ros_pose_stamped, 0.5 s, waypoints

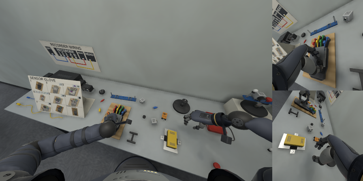R 340 -329 144, 0 -1 -100, 64 77 -1, 30, tips 15 24 125, 24 70 125, 7 70 125, -10 40 66, -21 39 60. L 381 140 70, 1 -1 -100, -96 -27 0, 31, tips 15 -24 124, 24 -70 125, 6 -70 125, -10 -40 66, -22 -39 60. Base. Head 0 48. Camera 128 0 690, 67 0 -74, 0 -100 0
right_pose: {position: {x: 0.3398, y: -0.3290, z: 0.1438}, orientation: {x: -0.343, y: -0.939, z: 0.003, w: 0.000}}
right_gripper: {position: 0.0302}
right_thumb: {thumb_x: 0.0153, thumb_y: 0.0244, thumb_z: 0.1245}
right_index: {index_x: 0.0241, index_y: 0.0696, index_z: 0.1254}
right_middle: {middle_x: 0.0066, middle_y: 0.0696, middle_z: 0.1254}
right_ring: {ring_x: -0.0099, ring_y: 0.0403, ring_z: 0.0657}
right_little: {little_x: -0.0212, little_y: 0.0390, little_z: 0.0598}
left_pose: {position: {x: 0.3815, y: 0.1401, z: 0.0699}, orientation: {x: 0.796, y: -0.605, z: 0.007, w: 0.004}}
left_gripper: {position: 0.0315}
left_thumb: {thumb_x: 0.0148, thumb_y: -0.0235, thumb_z: 0.1244}
left_index: {index_x: 0.0238, index_y: -0.0698, index_z: 0.1254}
left_middle: {middle_x: 0.0062, middle_y: -0.0702, middle_z: 0.1248}
left_ring: {ring_x: -0.0096, ring_y: -0.0403, ring_z: 0.0656}
left_little: {little_x: -0.0217, little_y: -0.0387, little_z: 0.0596}
base: {forward: 0.0000, left: 0.0000, turn_left: 0.000}
head: {pan: 0.000, tilt: 0.836}

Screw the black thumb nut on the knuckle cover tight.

right_pose: {position: {x: 0.3401, y: -0.3291, z: 0.1434}, orientation: {x: -0.343, y: -0.939, z: 0.003, w: 0.001}}
right_gripper: {position: 0.0304}
right_thumb: {thumb_x: 0.0155, thumb_y: 0.0240, thumb_z: 0.1246}
right_index: {index_x: 0.0241, index_y: 0.0688, index_z: 0.1254}
right_ring: {ring_x: -0.0100, ring_y: 0.0403, ring_z: 0.0653}
right_little: {little_x: -0.0215, little_y: 0.0397, little_z: 0.0590}
left_pose: {position: {x: 0.3800, y: 0.1399, z: 0.0681}, orientation: {x: 0.846, y: -0.533, z: -0.002, w: -0.001}}
left_gripper: {position: 0.0320}
left_thumb: {thumb_x: 0.0150, thumb_y: -0.0240, thumb_z: 0.1245}
left_index: {index_x: 0.0237, index_y: -0.0702, index_z: 0.1259}
left_middle: {middle_x: 0.0061, middle_y: -0.0704, middle_z: 0.1248}
left_ring: {ring_x: -0.0097, ring_y: -0.0403, ring_z: 0.0652}
left_little: {little_x: -0.0215, little_y: -0.0387, little_z: 0.0596}
